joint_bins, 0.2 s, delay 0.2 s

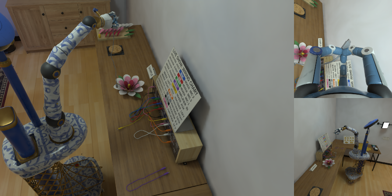R joints -20 6 2 64 10 42 50, 600 249 713, 81 45 -37, 58 -67 47, 1, tips 0 -10 133, 5 2 131, -8 6 134. Torso joints 590. Base. Camera 66 -951 1430, 38 56 -74, 86 -51 5

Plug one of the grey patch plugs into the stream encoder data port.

154 131 123 125 173 147 83 0 128 128 128 128 128 128 128 128 128 128 128 128 128
